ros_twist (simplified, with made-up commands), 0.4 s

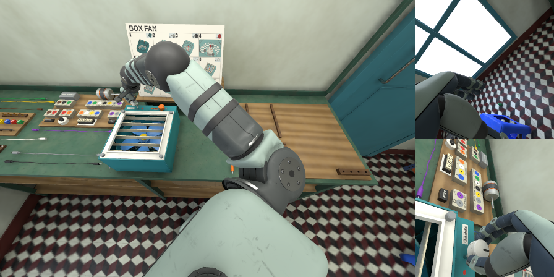R 701 -186 164, 1 0 -100, 100 7 1, 20, tips 11 23 104, 20 55 105, 5 58 105, -8 36 47. L 141 590 168, 0 0 -100, -63 -78 0, 81, tips 13 10 103, 18 -89 104, 3 -89 105, -11 -90 102. Base. Head -48 57. Camera 101 -50 640, 36 -40 -84, -74 -68 0

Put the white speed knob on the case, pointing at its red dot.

right_twist: {linear: {x: 0.005, y: -0.014, z: -0.003}, angular: {x: 0.00, y: 0.00, z: 0.07}}
right_gripper: {position: 0.006}
right_thumb: {thumb_x: 0.000, thumb_y: 0.000, thumb_z: 0.000}
right_index: {index_x: 0.000, index_y: 0.000, index_z: 0.000}
right_middle: {middle_x: 0.000, middle_y: 0.000, middle_z: 0.000}
right_ring: {ring_x: 0.000, ring_y: 0.000, ring_z: 0.000}
left_twist: {linear: {x: 0.000, y: -0.001, z: 0.000}, angular: {x: 0.00, y: 0.00, z: 0.00}}
left_gripper: {position: 0.081}
left_thumb: {thumb_x: 0.000, thumb_y: 0.000, thumb_z: 0.000}
left_index: {index_x: 0.000, index_y: 0.000, index_z: 0.000}
left_middle: {middle_x: 0.000, middle_y: 0.000, middle_z: 0.000}
left_ring: {ring_x: 0.000, ring_y: 0.000, ring_z: 0.000}
cmd_vel: {linear: {x: 0.000, y: 0.000}, angular: {z: 0.000}}
head: {pan: 0.00, tilt: 0.00}
